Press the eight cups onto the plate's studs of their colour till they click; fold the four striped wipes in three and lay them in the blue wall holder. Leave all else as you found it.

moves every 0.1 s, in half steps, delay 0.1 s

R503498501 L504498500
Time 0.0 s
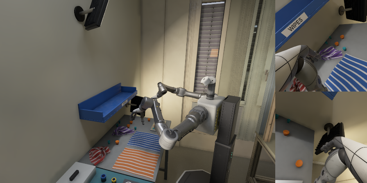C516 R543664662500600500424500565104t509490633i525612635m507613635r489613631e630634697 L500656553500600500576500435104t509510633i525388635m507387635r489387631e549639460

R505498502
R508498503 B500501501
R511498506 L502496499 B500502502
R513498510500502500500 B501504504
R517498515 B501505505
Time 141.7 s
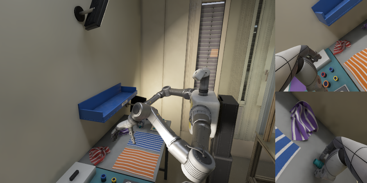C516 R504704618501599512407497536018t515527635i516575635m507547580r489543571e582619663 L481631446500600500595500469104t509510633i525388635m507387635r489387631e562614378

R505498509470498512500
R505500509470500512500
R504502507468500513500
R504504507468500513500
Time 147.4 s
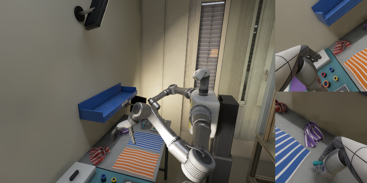C516 R513694609492599487402495519004t516536634i517566635m507548568r489546560e599616671 L481631446500600500595500469104t509510633i525388635m507387635r489387631e562614378

R523488482530492496500t500510497
R529492486531492498500t500510497
R532494489531492498500t500510497
R531496492531492498500t500510497
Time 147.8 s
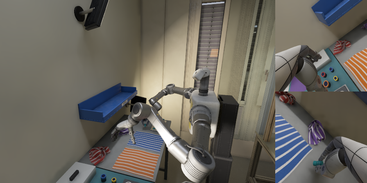C516 R518692606495600508401494512004t516536634i517566635m507548568r489546560e592614668 L481631446500600500595500469104t509510633i525388635m507387635r489387631e562614378

R531496492531492498500t500510497
R531498492533492497500t500510497
R531496492534492499500t500510497
R533498491532492500500t500510497
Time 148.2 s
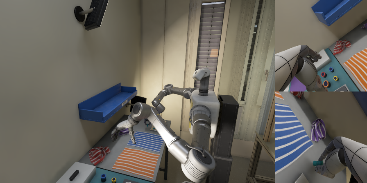C516 R524691606495595530400493505004t516536634i517566635m507548568r489546560e586615665 L481631446500600500595500469104t509510633i525388635m507387635r489387631e562614378

R533498493531492498500t500510497i502490496
R533498493533492497500t500510497
R534498493533492497500t500510497i502490497
R533500491531492498500t499510497e450506464
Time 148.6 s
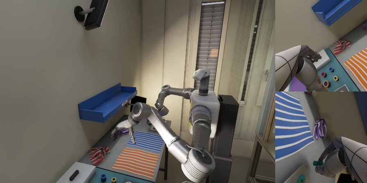C516 R530690605493586550400493497004t516536634i517566635m507548568r489546560e578616661 L481631446500600500595500469104t509510633i525388635m507387635r489387631e562614378

R531500492532492500500t499510497e438494453
R532500494532494500500t499510497e433490446
R529506499527494497500t499510497e444488451
R527514504518496498500t499510497e457490460
